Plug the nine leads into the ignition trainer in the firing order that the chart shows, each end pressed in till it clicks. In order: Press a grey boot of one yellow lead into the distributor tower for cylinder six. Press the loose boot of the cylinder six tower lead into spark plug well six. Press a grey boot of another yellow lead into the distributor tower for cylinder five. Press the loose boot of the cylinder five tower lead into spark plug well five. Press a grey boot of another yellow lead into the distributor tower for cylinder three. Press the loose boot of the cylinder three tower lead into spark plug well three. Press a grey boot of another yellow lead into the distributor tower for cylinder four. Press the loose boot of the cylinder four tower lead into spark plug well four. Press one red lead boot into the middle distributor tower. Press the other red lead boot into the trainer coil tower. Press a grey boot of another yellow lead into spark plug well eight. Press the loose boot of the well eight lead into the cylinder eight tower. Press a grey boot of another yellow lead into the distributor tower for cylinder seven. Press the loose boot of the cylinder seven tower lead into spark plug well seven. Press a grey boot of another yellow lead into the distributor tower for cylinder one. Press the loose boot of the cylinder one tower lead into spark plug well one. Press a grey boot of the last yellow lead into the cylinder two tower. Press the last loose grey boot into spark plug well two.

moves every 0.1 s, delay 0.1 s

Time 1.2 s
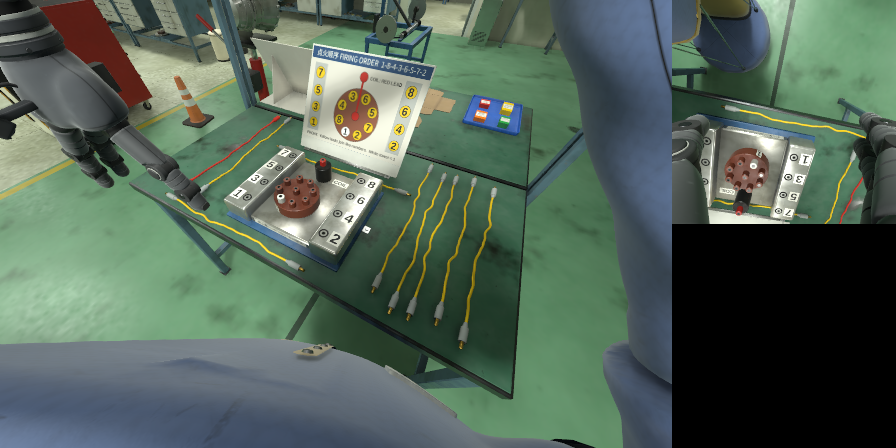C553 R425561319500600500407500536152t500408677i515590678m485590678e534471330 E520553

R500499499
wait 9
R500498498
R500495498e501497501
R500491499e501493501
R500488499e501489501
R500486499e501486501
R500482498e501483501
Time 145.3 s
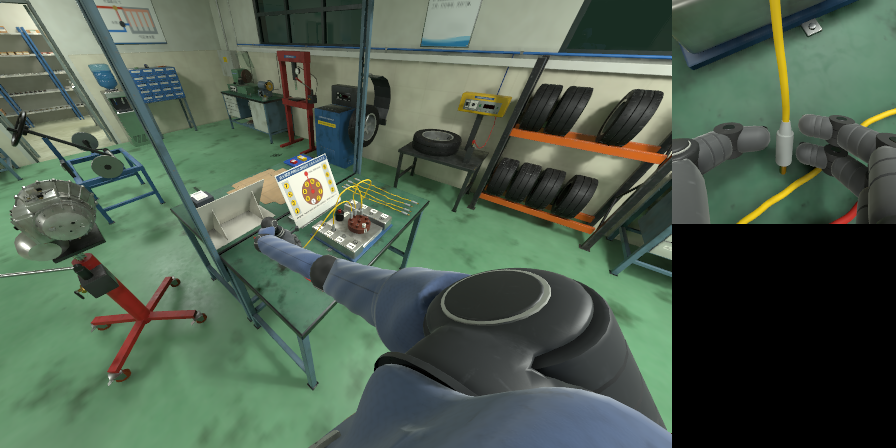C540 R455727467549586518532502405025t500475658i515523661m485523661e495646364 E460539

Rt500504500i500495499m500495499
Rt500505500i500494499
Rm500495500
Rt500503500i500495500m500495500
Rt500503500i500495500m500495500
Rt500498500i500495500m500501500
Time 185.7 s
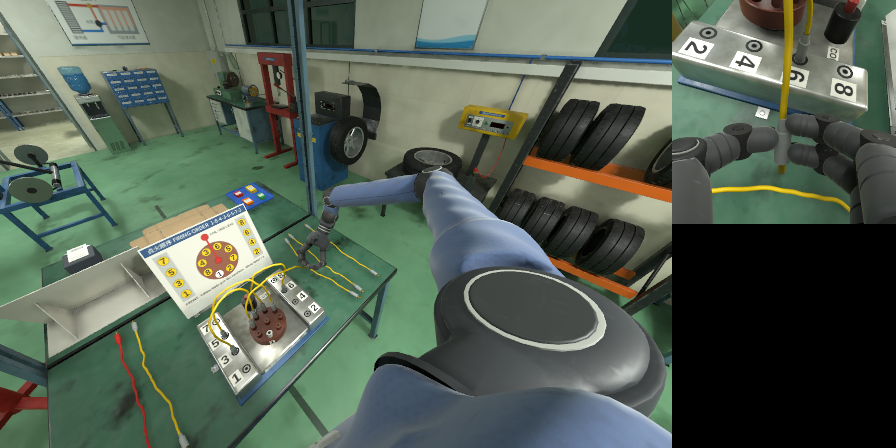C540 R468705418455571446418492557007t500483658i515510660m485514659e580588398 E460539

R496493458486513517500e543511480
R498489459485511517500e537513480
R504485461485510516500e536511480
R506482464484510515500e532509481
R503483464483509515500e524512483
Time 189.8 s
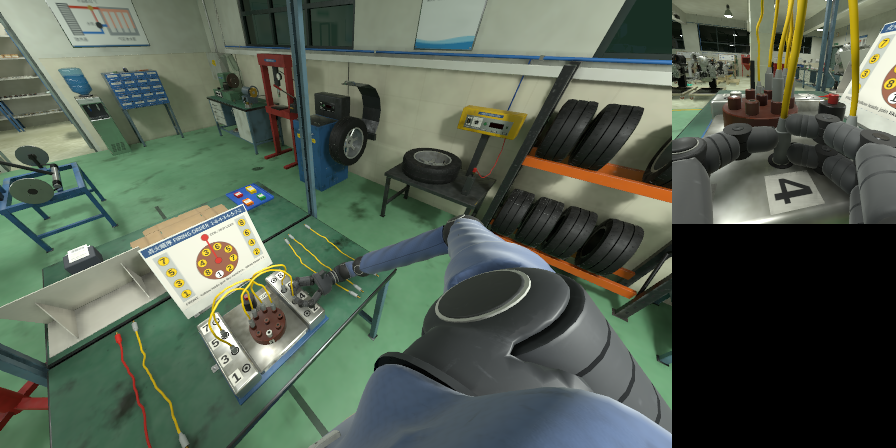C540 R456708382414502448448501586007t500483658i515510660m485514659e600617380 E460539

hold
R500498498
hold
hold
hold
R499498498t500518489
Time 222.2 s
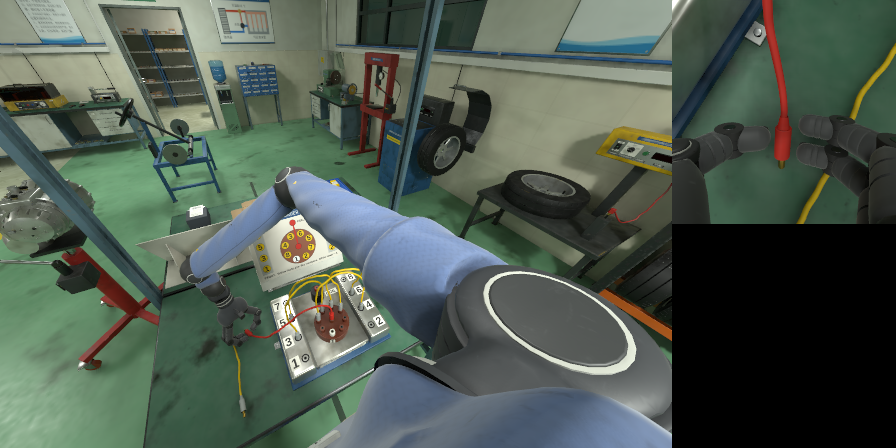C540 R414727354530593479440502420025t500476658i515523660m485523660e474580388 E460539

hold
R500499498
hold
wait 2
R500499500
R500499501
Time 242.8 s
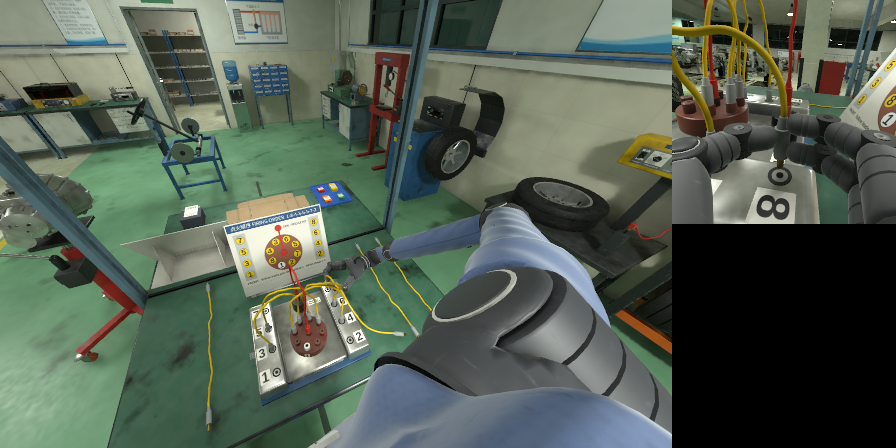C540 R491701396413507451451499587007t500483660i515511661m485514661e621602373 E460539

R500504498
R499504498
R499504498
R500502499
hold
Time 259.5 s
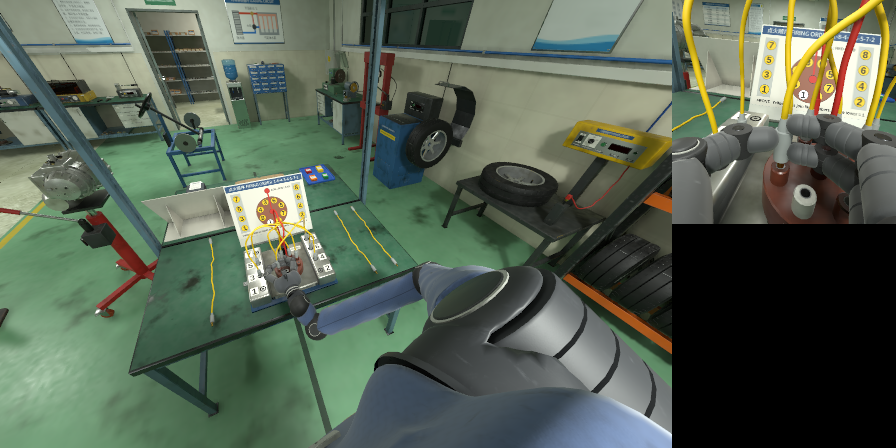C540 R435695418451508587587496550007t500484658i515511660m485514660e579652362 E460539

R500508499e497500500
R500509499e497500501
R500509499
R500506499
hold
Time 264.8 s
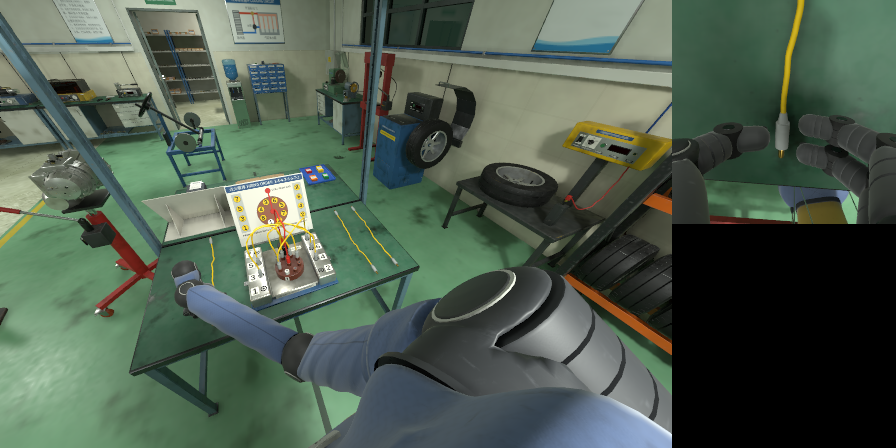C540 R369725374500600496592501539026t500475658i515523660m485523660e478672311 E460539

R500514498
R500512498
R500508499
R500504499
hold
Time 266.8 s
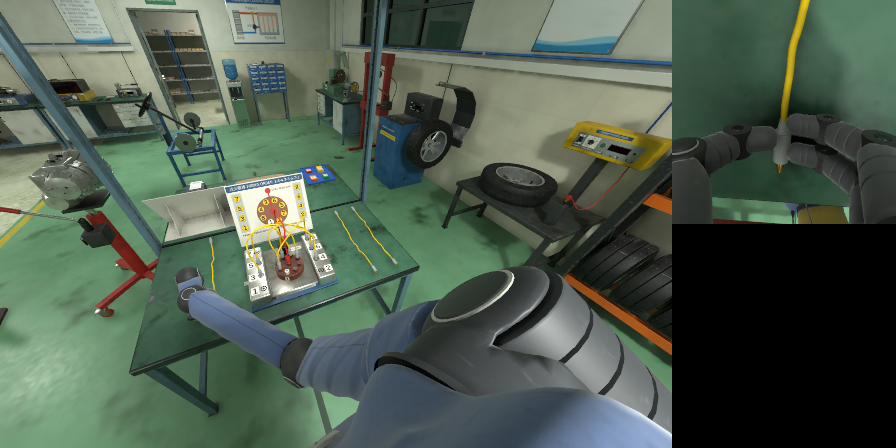C540 R369731373500600496592501539007t500483658i515511660m485514660e478673309 E460539

R500475498501499501500t500519488
R500466498506494502500m500483491
R500461495512488504500
R498463485516485506500
R494468474517484507500
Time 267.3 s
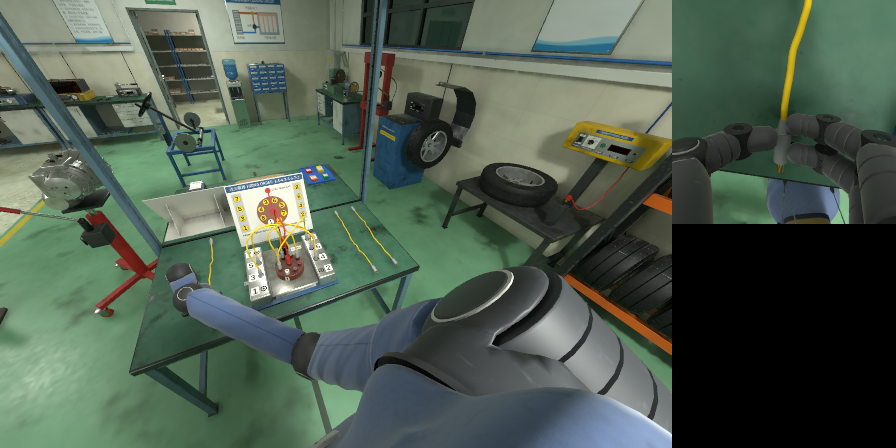C540 R369716372495600509587500550007t500483659i515511660m485514660e484674314 E460539

R490474463517484509500
R488476457517484511500
R491477454516485513500
R499477457515486514500
R515476470514486515500
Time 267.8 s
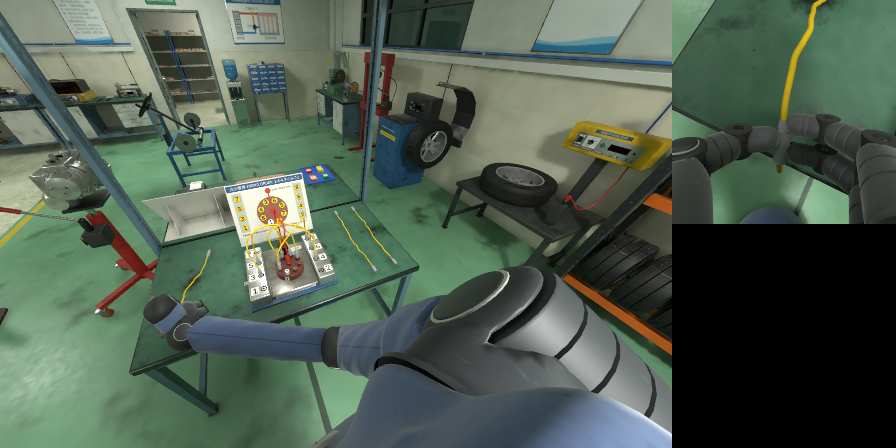C540 R364700351468587538568494573007t500483659i515511660m485514660e508679325 E460539

R531475484513488516500
R542477497512490517500e576510503
R547479508511491517500e582513487
R550481514511494517500e587511482
R550483517510496516500e585501489
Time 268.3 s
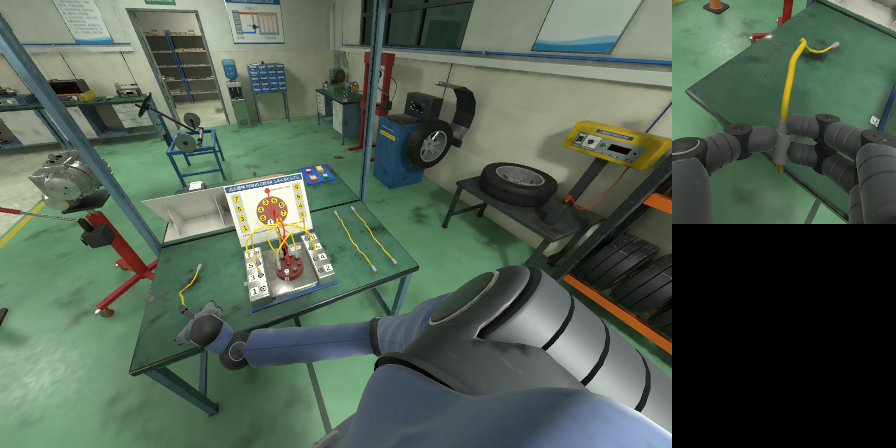C540 R385688351438563546556494583007t500483659i515511660m485514660e547682328 E460539

R549486521510497516500e584490498
R547487524510499516500e579482505
R547489526509501515500e572479505
R547491528509503515500e565478502
R545494529509504514500e557479500
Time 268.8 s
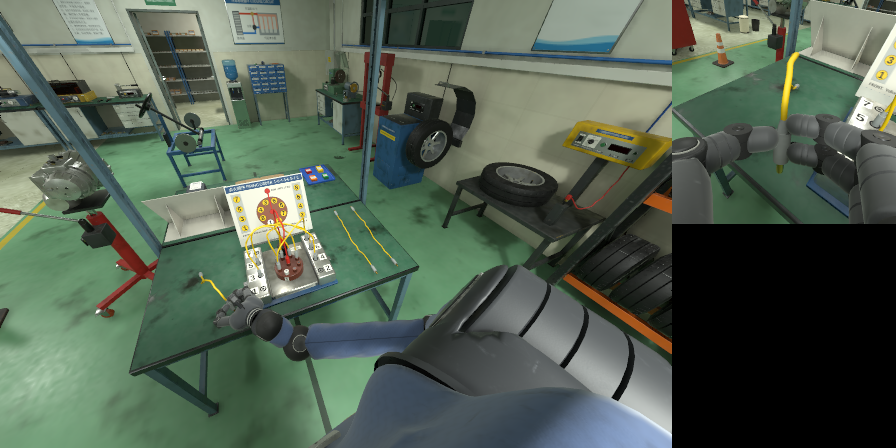C540 R410682364424537554557495582007t500483659i515511660m485514660e585674329 E460539

R545495532509505514500e551479499
R543497533508506513500e543481498
R542499535508506511500
R540499536507506508500
R539501537505507506500
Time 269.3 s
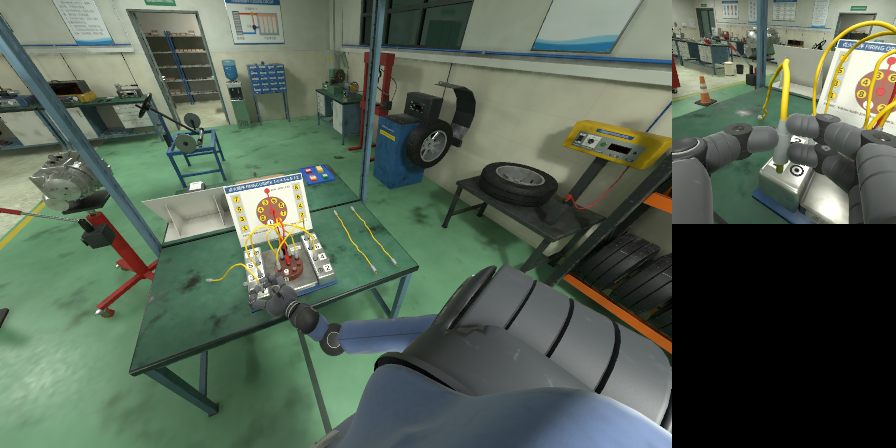C540 R433680382425514564565497576007t500483659i515511660m485514660e607663328 E460539

R539502539503507504500e523482504
R537502538501507503500e521481508
R536502539501507502500e519482508
R535504539501507501500e517483507
R532504540501507501500e513485507
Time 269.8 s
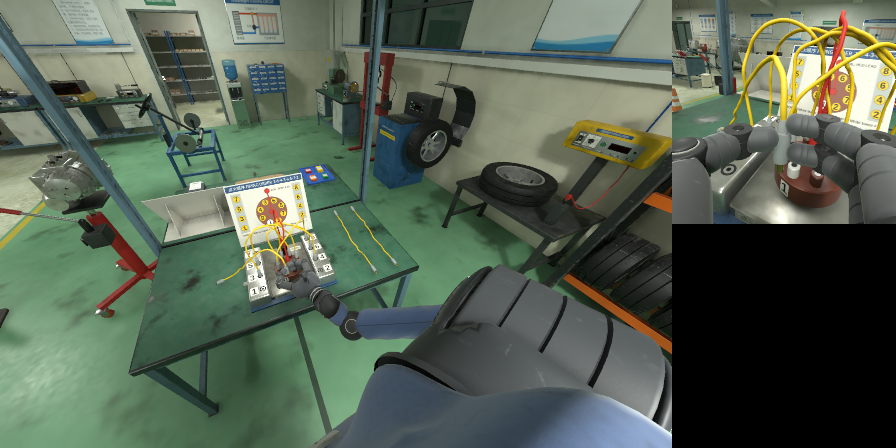C540 R452682402431508572572498569007t500483659i515511660m485514660e617655331 E460539

R529505542501507501500e509488507
R513509539502506501500
R495512534502505500500
R486512526501504500500
R486510518
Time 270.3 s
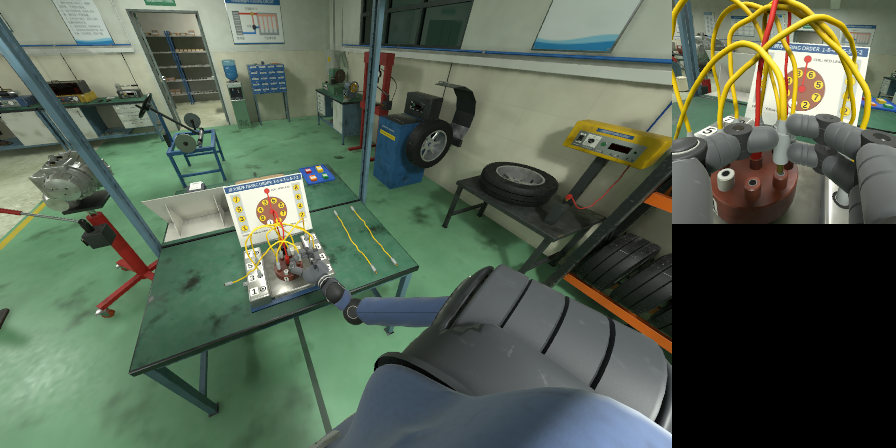C540 R459687423439505579579497561007t500483659i515511660m485514660e616653334 E460539

R491505509
hold
hold
hold
hold
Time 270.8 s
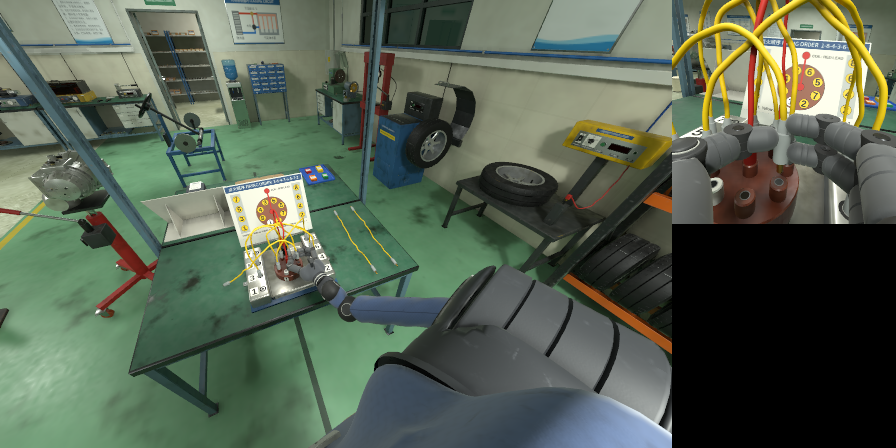C540 R457690427440505580580498560007t500483659i515511660m485514660e611657334 E460539

hold
R500502498501500501500
R501506497502500502500e498502499
R501507498
R500504499
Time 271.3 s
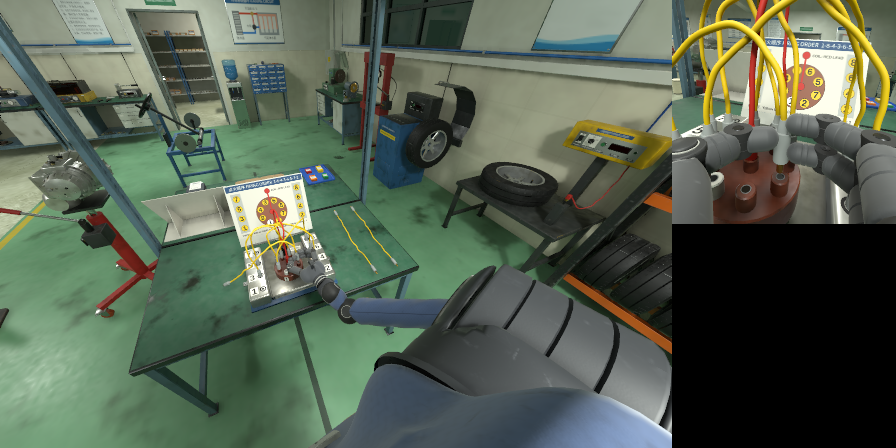C540 R457692427440503580580498560007t500483659i515511660m485514660e610658334 E460539

R500505499
R500504498
hold
hold
R499499499
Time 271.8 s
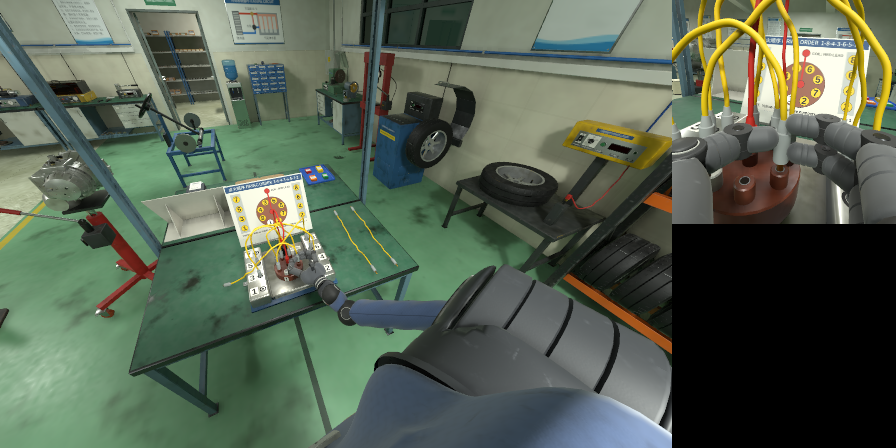C540 R457694427440503580580498560007t500483659i515511660m485514660e610658333 E460539

hold
hold
R500503499
R500507499
R499509498
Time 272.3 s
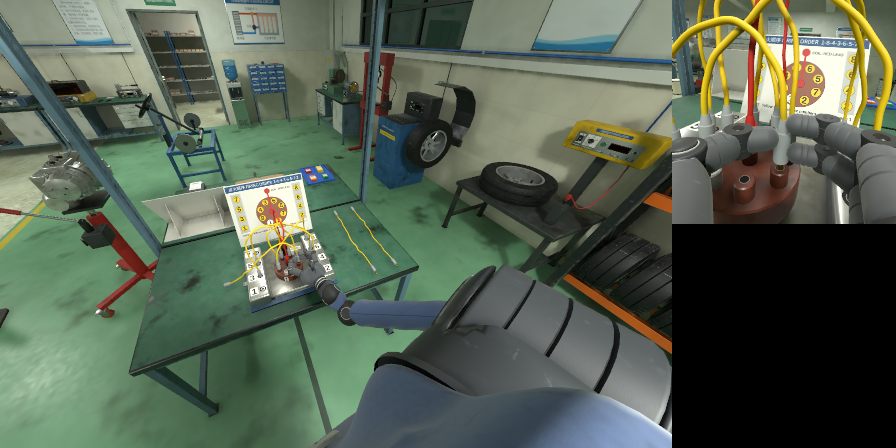C540 R457696427440503580580498560007t500483659i515511660m485514660e609659333 E460539

R499509499
R500510499
R500510499
hold
hold
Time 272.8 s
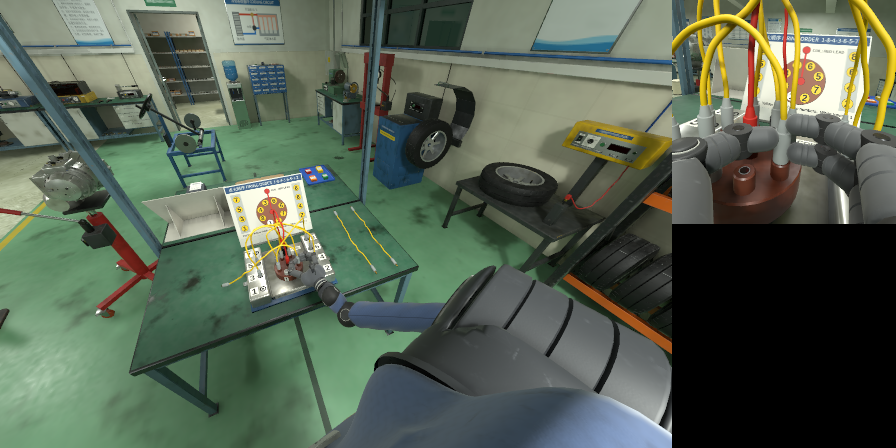C540 R457697428440503580580498560007t500483659i515511660m485514660e608660333 E460539

R499502499
R499499499
R499498499
hold
hold
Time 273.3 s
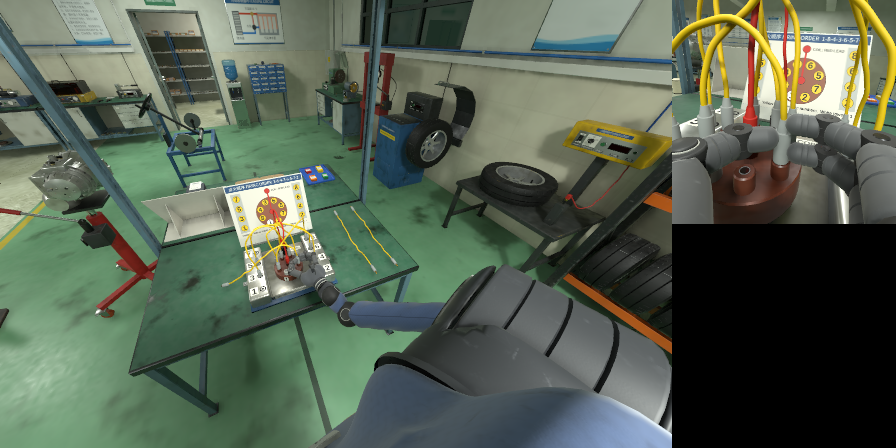C540 R457697427440503580580498560007t500483659i515511660m485514660e609660332 E460539

R500498498
hold
hold
hold
hold
hold
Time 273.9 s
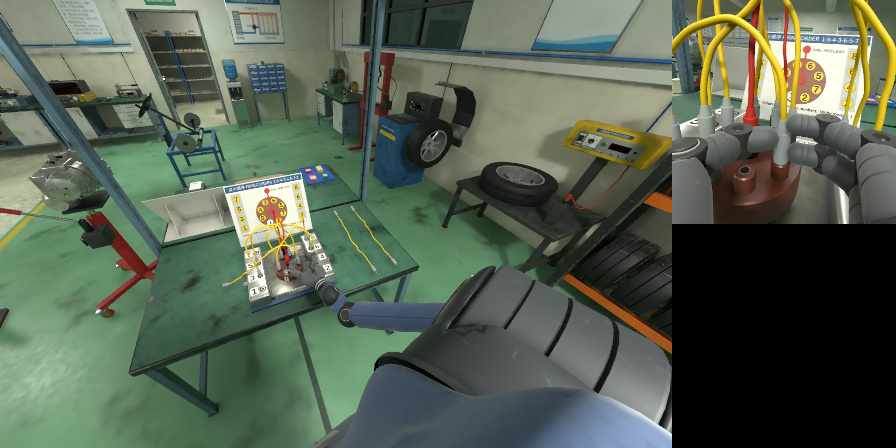C540 R457697427440503580580498560007t500483659i515511660m485514660e609660331 E460539

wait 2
Ri500485491m500483491
Rt500512492i500492494m500490494
Rt500500497i500504498m500501498
Rt500493500i500511500m500508500
Rt500492500i500512500m500509500
Rt500492501m500509501
Rt500497500i500504500m500504500
Rm500501500
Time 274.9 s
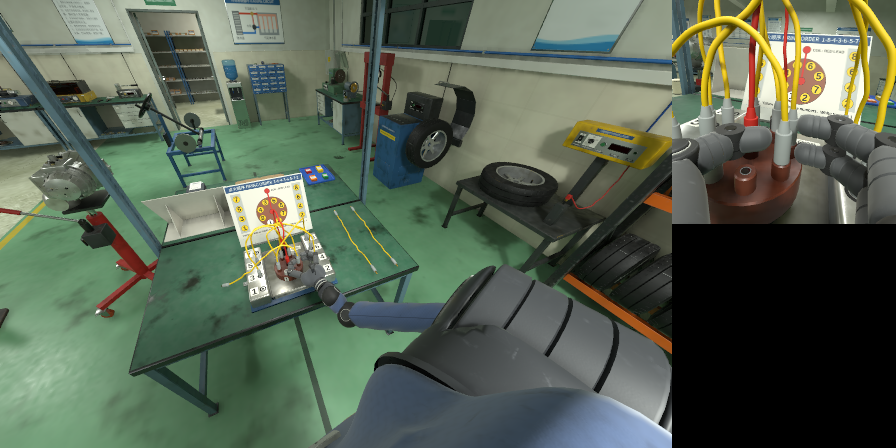C540 R457697427440503580580498560026t500475658i515523660m485524660e609660332 E460539

R502498497m500499500
R507497490
R512495482
R519491474
R524487468e527486491
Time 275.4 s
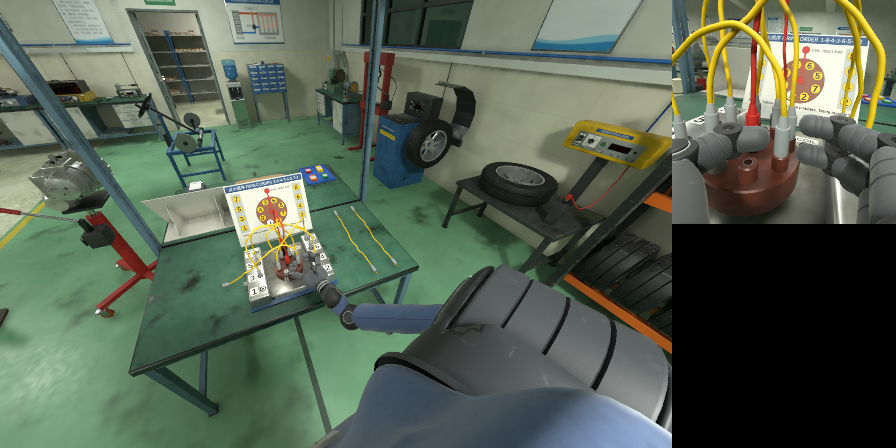C540 R460696423440504580580498560026t500475658i515523660m485523660e613659330 E460539

R526483465e529483491
R525480465e528482491
R521479470e524484493
R516478477e519485496
R508478487
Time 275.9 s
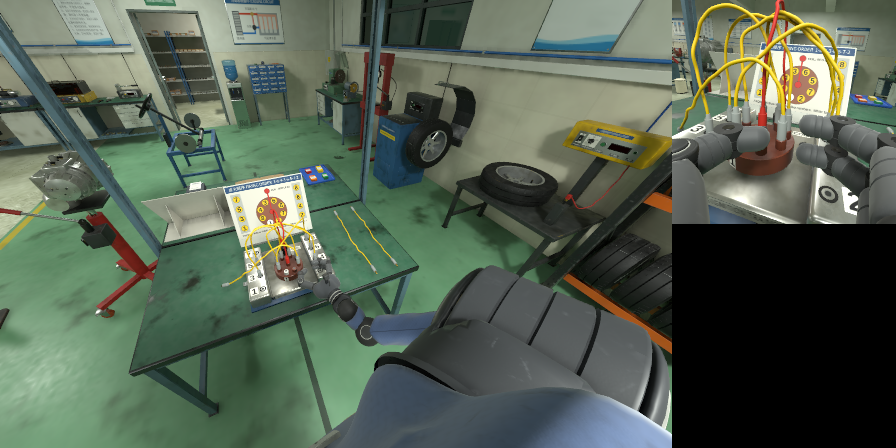C540 R473688406440504580580498560026t500475658i515523660m485523660e627650325 E460539

R501479495
R499487499
hold
hold
hold
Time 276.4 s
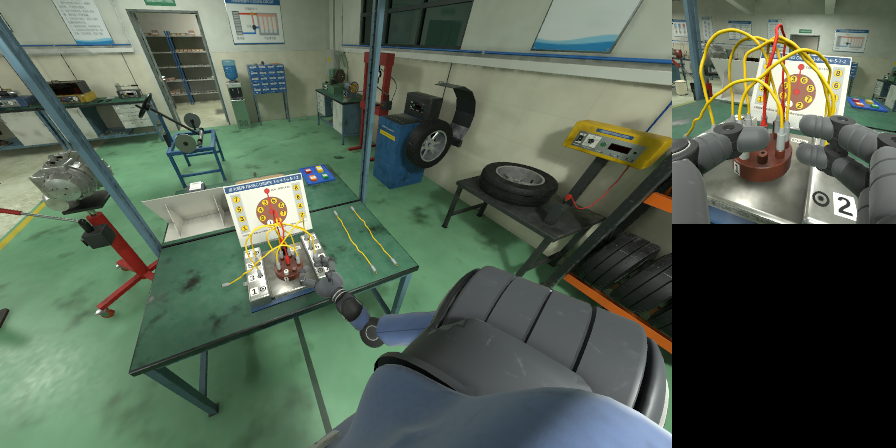C540 R475680403440503580580498560026t500475658i515523660m485523660e630647325 E460539

B501501500
B502504500
B503507499
B505511498
B508515498
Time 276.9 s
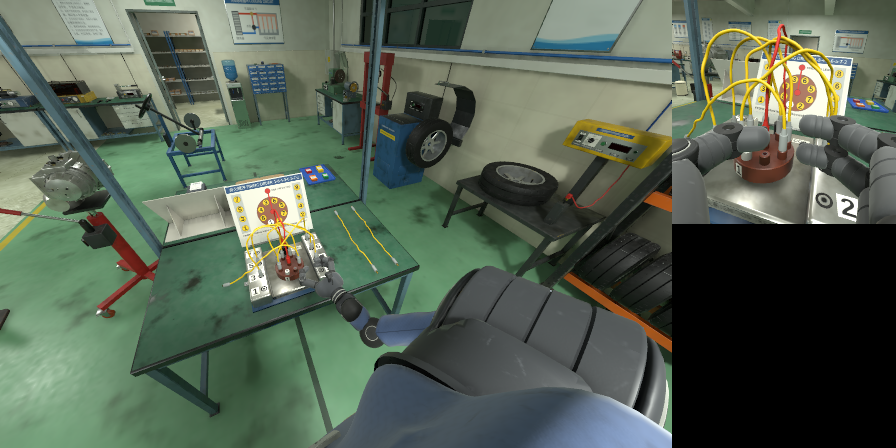C540 R474680403440503580580498560026t500475658i515523660m485523660e630647325 E460539

B509519498
B511522497
B513525496
B515529496
B516533495
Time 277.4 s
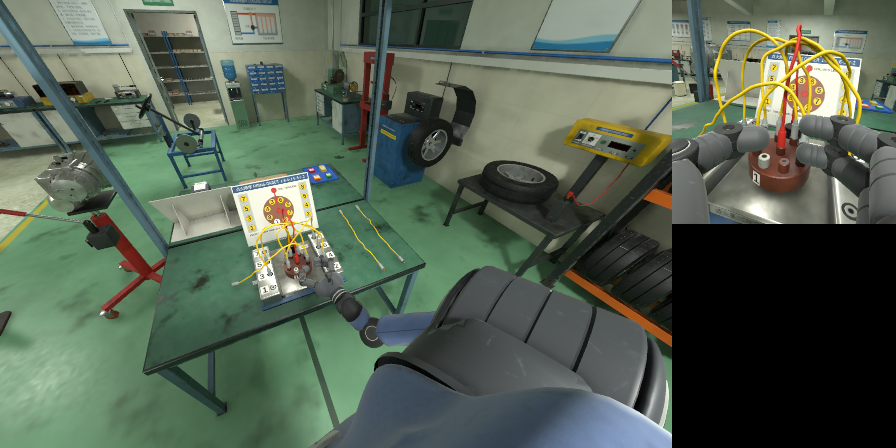C540 R474680403440503580580498560026t500475658i515523660m485523660e631647326 E460539

B517536495
B520540495
B522543494
B522545493
B523547493
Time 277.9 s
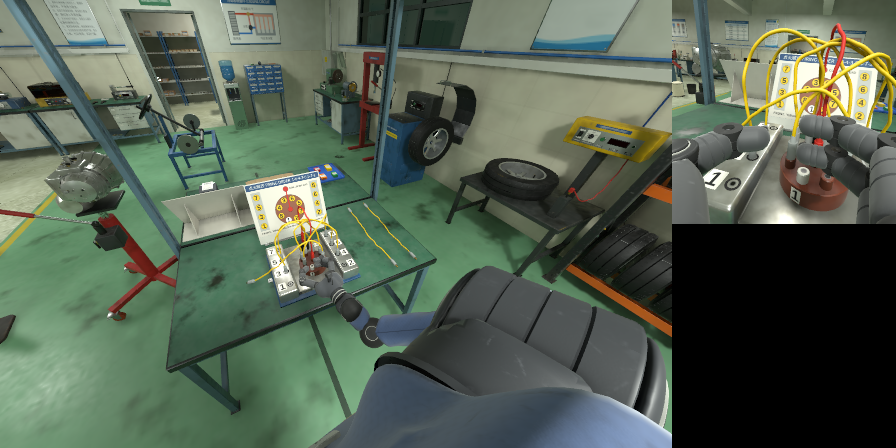C540 R475680403440503580580498560026t500475658i515523660m485523660e630647325 E460539

B525551493
B527553493
B528555492
B528557492
B529559492
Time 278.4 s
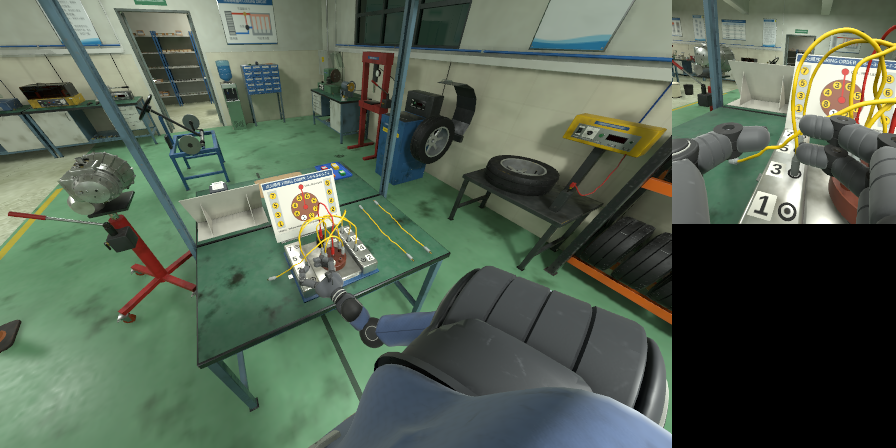C540 R475680403440503580580498560026t500475658i515523660m485523660e633647326 E460539

B531561491
B532562491
B532563491
B532565491
B533567491
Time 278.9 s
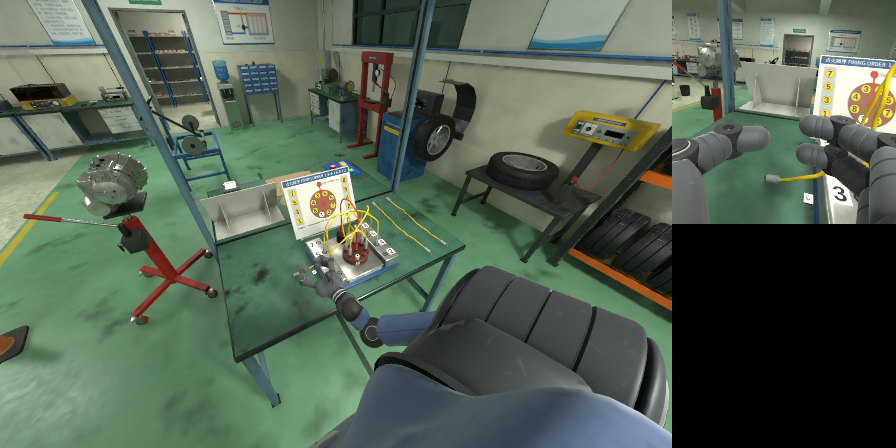C540 R475680403440503580580498560026t500475658i515523660m485523660e630647325 E460539

B534567491
B534567490
B533567490
B534568491
B534567491
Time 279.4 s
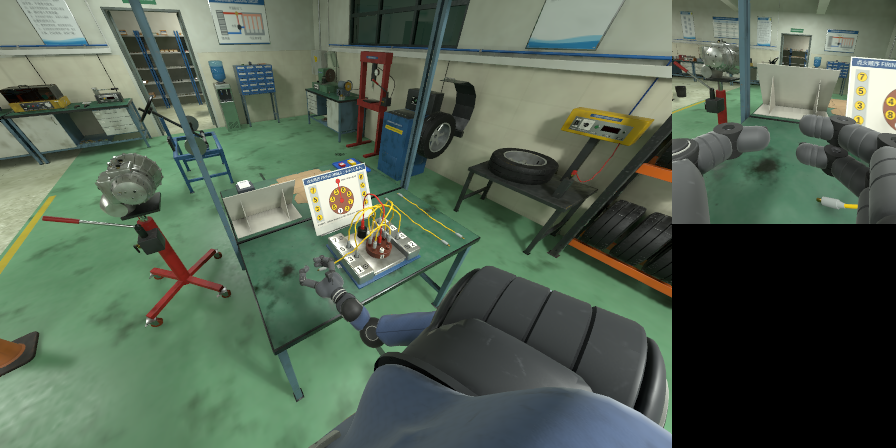C540 R475680403440503580580498560026t500475658i515523660m485523660e630647325 E460539

B534567490
B533567490
B533566491
B533565491
B532564491
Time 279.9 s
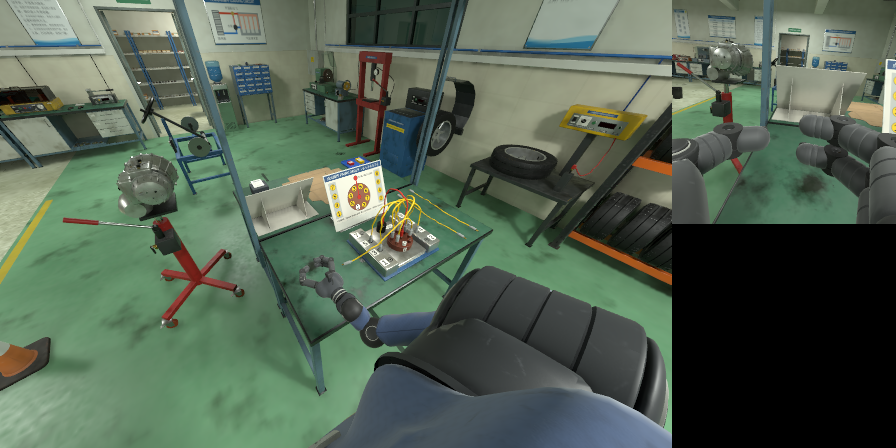C540 R475680403440503580580498560026t500475658i515523660m485523660e634647327 E460539

B531562491
B531561491
B529558492
B528557492
B527555492
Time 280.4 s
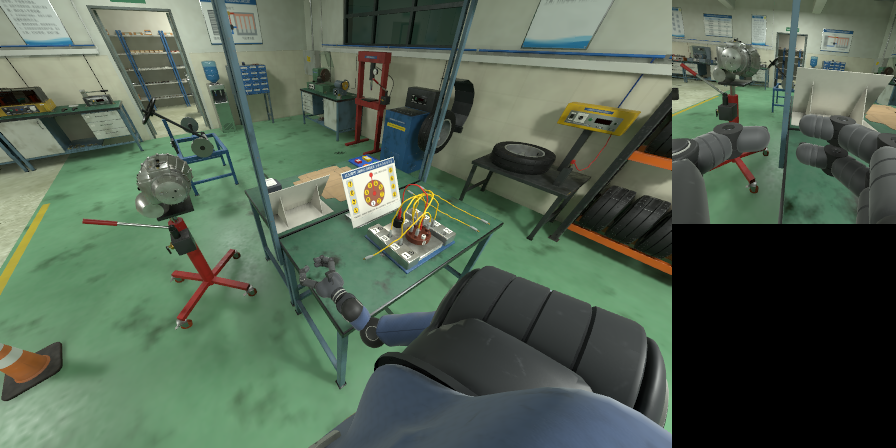C540 R475680403440503580580498560026t500475658i515523660m485523660e634647326 E460539

B527553493
B525550493
B524548493
B522545494
B521542494
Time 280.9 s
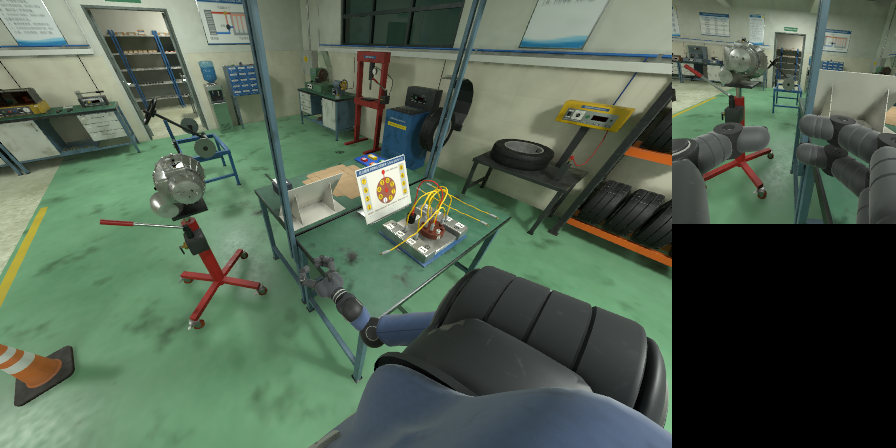C540 R475680403440503580580498560026t500475658i515523660m485523660e633647326 E460539

B520539494
B518535495
B516532496
B514529496
B512526496
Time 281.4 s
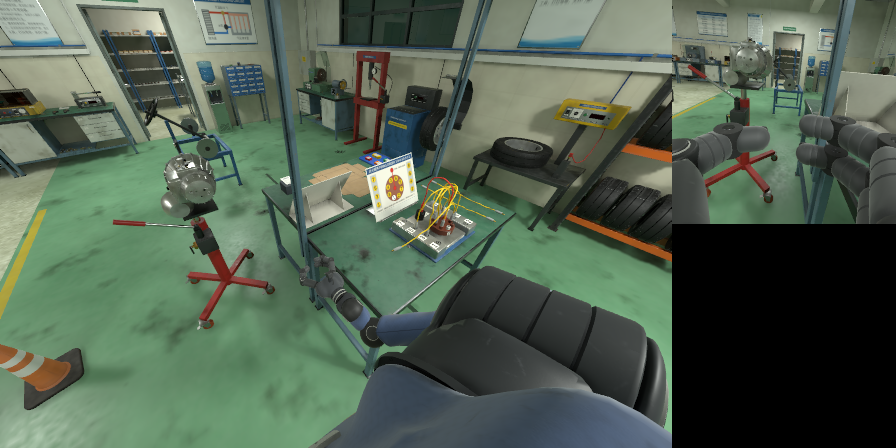C540 R476680403440503580580498560026t500475658i515523660m485523660e633647326 E460539

B511522497
B509518498
B507515498
B506511498
B504507499
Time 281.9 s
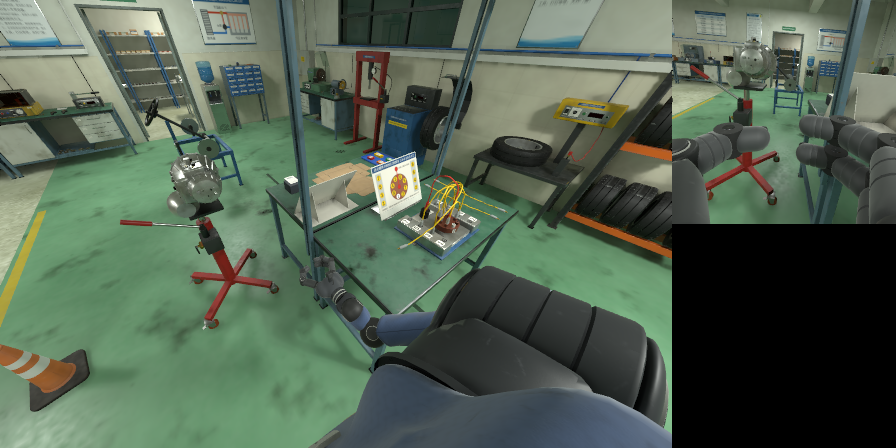C540 R475680403440503580580498560026t500475658i515523660m485523660e632647325 E460539

hold
hold
hold
R507499505500498501500
R514499512
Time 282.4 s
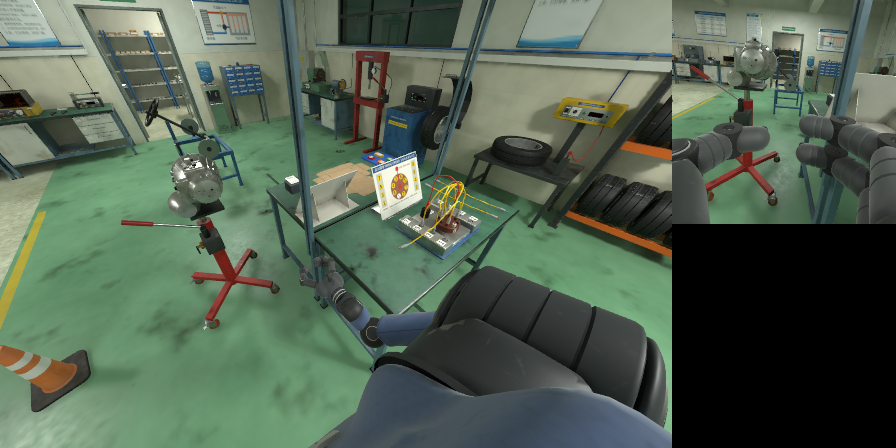C540 R475680403440503580580498561026t500475658i515523660m485523660e630647325 E460539

R524502521499503501500
R531506526498509500500
R536508530496512499500e506493500
R538507532494514498500e505493503
R537507532492516497500e503496501
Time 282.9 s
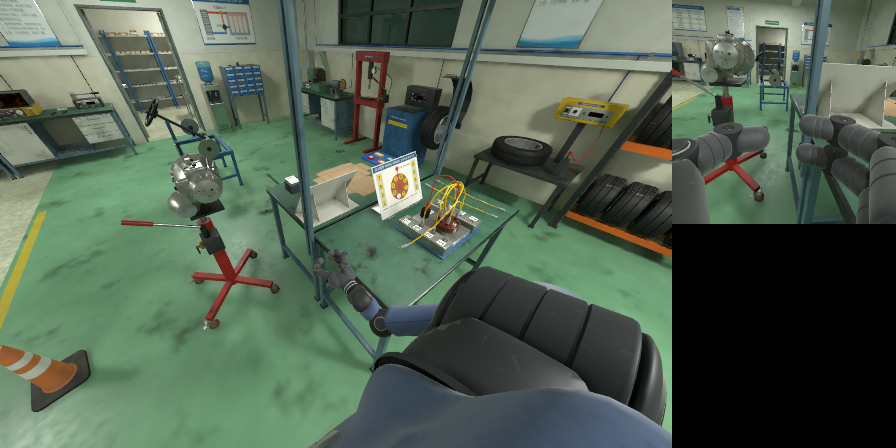C540 R492684418449507586586501551026t500475658i515523660m485523660e635640327 E460539

R538508532492517497500
R538508532491518498500
R538508532490519499500e496504501
R538507532490520499500e493506504
R538507532489521499500e490509503
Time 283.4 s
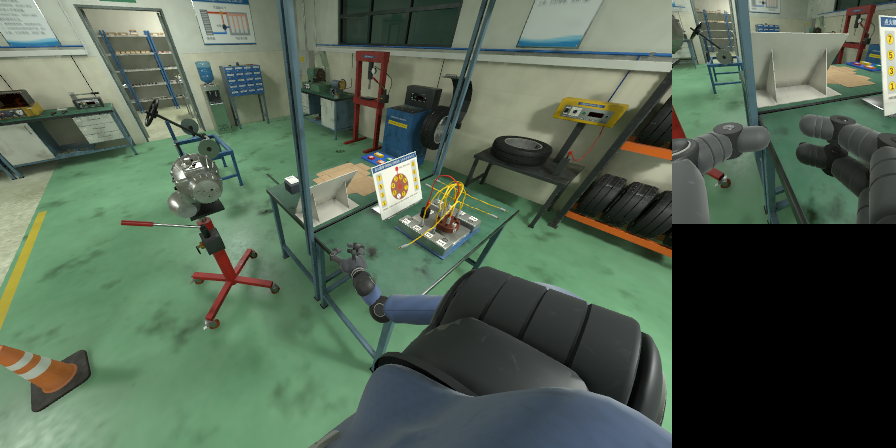C540 R513689436478523595598504522026t500475658i515523660m485523660e635640327 E460539

R538508531488522500500e486513502
R539507531488523501500e483515503
R539507531488523502500e480517505
R539507531487524503500e476517508
R540507529487525504500e473517510
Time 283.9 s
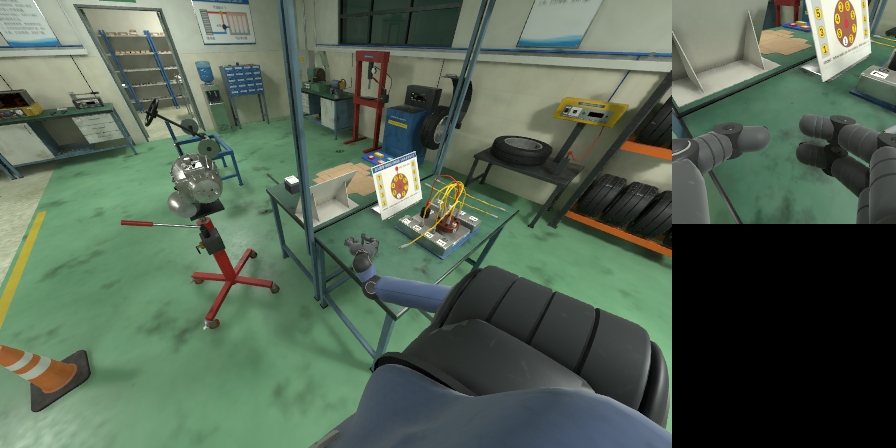C540 R536695453515543589598507481026t500475658i515523660m485523660e628646329 E460539

R542506527487526504500e471516513
R544505525487526505500e471514514
R546504523487526507500e473510516
R548502519488527508500e474508516
R550501516489527508500
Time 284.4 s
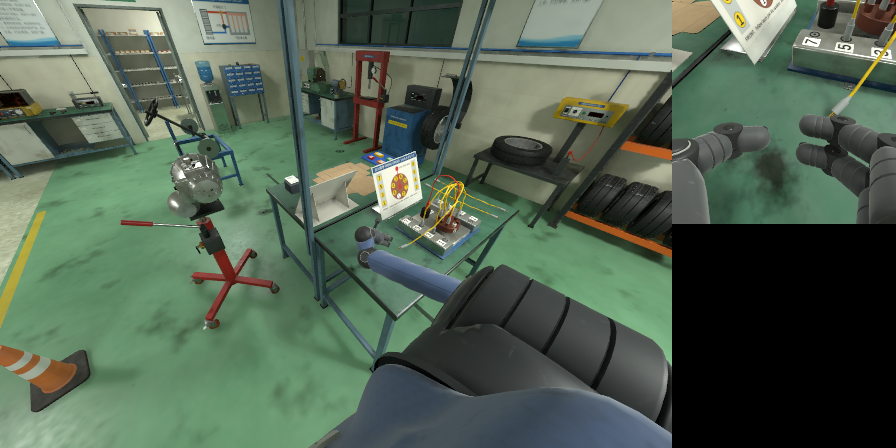C540 R562700467545564562577507437026t500475658i515523660m485523660e615652336 E460539

R551501513490526509500
R552502511490527510500
R548509509490529512500
R542517508492530513500
R530527506494527512500
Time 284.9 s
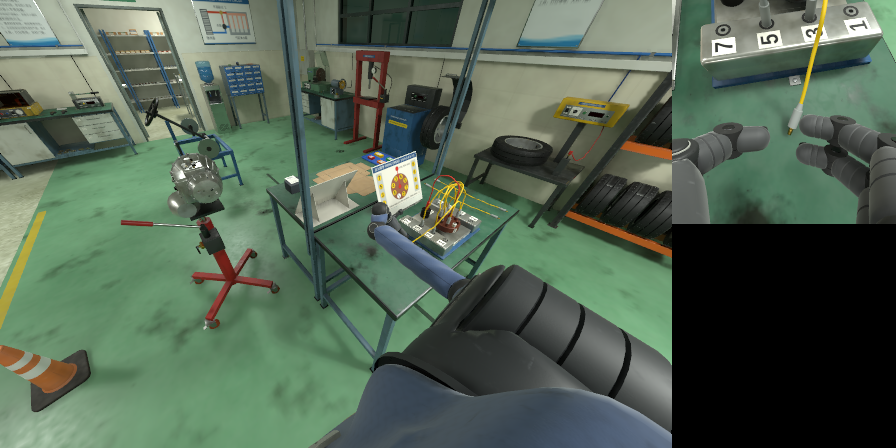C540 R589704473552582523535505406026t500475658i515523660m485523660e603654345 E460539

R518532502495521509500
R510529500498512505500
R506522499
R503511497
R501502498500500499500
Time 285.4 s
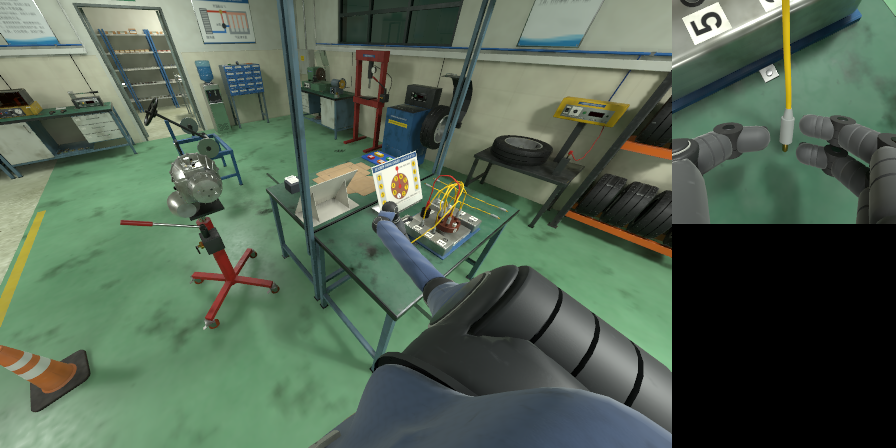C540 R597720473545589506509502400026t500475658i515523660m485523660e586659350 E460539

hold
hold
hold
hold
R499497498
R499496498
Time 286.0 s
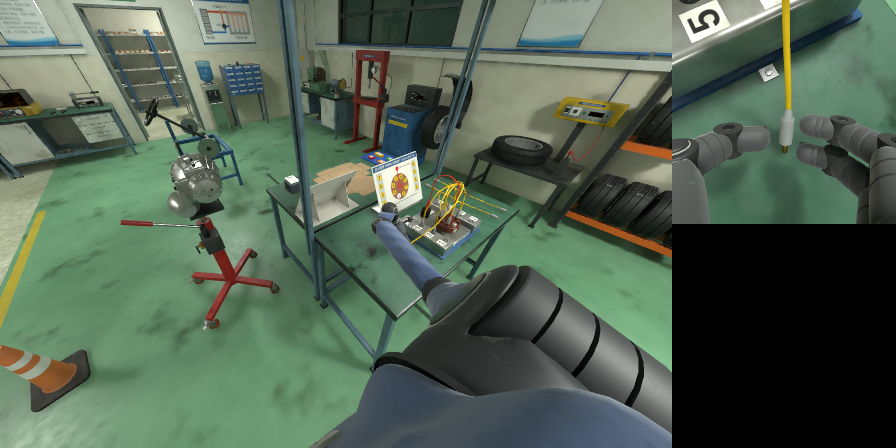C540 R597720473546589505509501400026t500475658i515523660m485523660e585659350 E460539

hold
hold
hold
R502503498500501500500
R505509497501502500500
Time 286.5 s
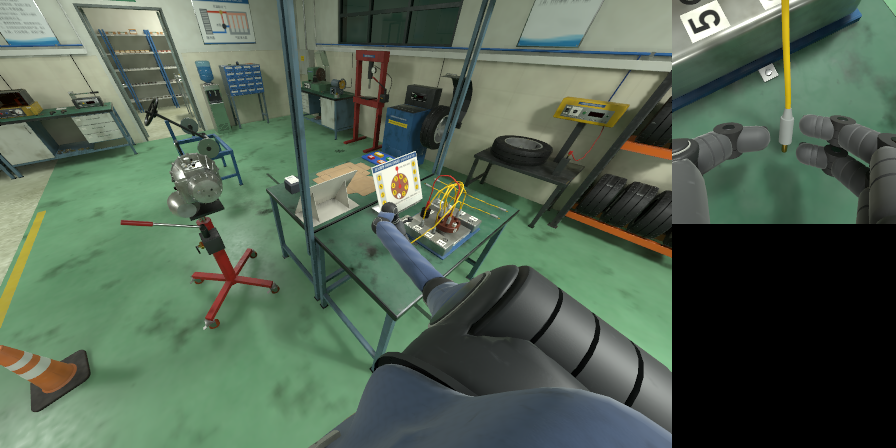C540 R597721473546589505508501400026t500475658i515523660m485523660e585659350 E460539

R507513497
R508513499
R507510500500500499500
R505507499
R503502498
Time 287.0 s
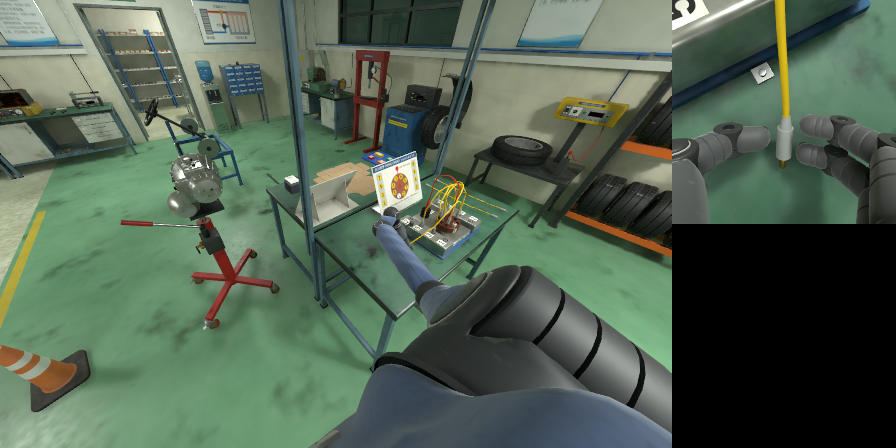C540 R600728473546589504507501400026t500475658i515523660m485523660e580662349 E460539

hold
hold
hold
hold
Rt500504500i500496500m500496500
Ri500495500m500495500
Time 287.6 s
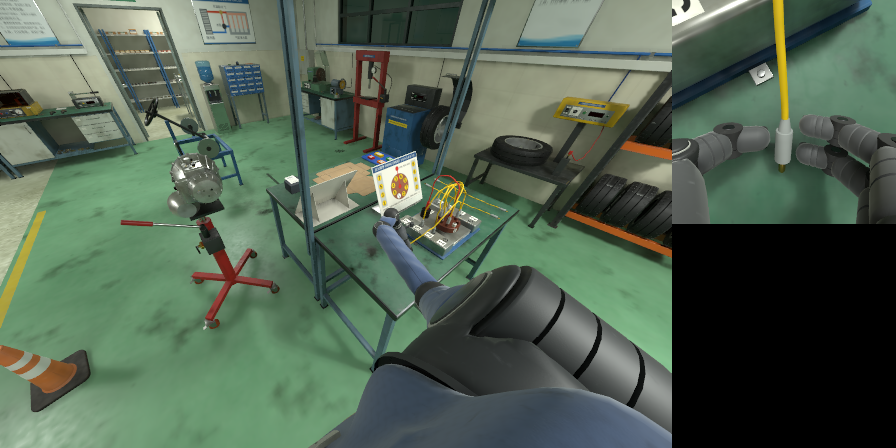C540 R601728473546589505507502400024t500476658i515523660m485522660e580662349 E460539

Rt500504500m500495500
Rt500503500i500495500m500495500
Rt500503500i500495500m500495500
Rt500503500i500495500m500495500
Rt500498500i500495500m500501500
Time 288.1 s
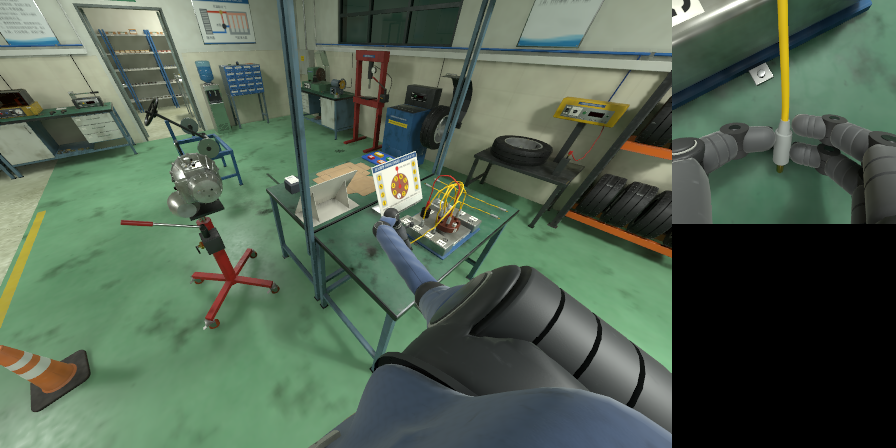C540 R601728473546589505507502400012t500481659i515515660m485516661e580662349 E460539

Ri500499500
Rt500507497i500496498m500494497
Rt500515493i500491495m500487494
R500496499t500519489i500486491m500484491
R499487499t500518490i500486492m500484492
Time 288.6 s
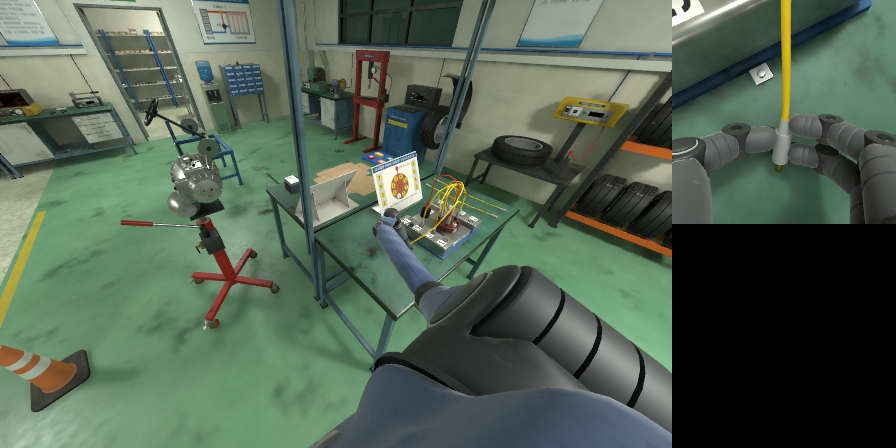C540 R601728473546589505507501400009t500483658i515513660m485514660e580662349 E460539

R500475498t500517490i500486492
R500463498502498496500
R498457501505495492500i500485492m500484491
R495464516507492487500e520484509
R491476532508491483500
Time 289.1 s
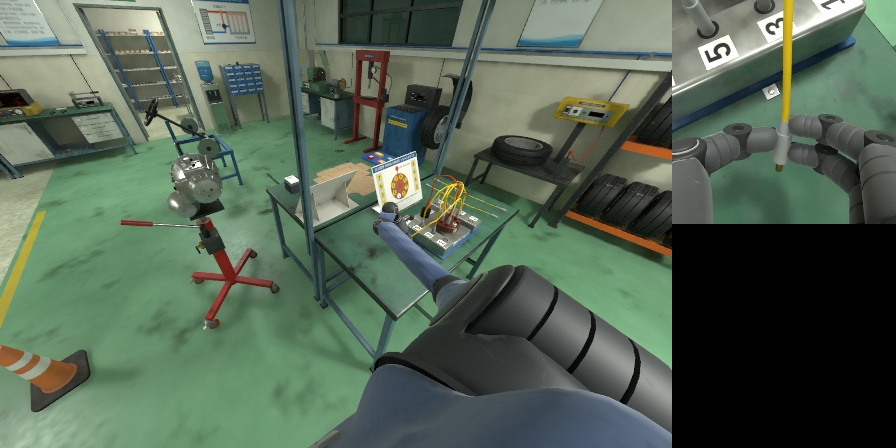C540 R600713474554584512513506401008t500483658i515513659m485514660e593656350 E460539

R489489542509492481500
R491495546509493480500
R496494543508493479500
R501487538507493478500
R507477532505493477500e477481525
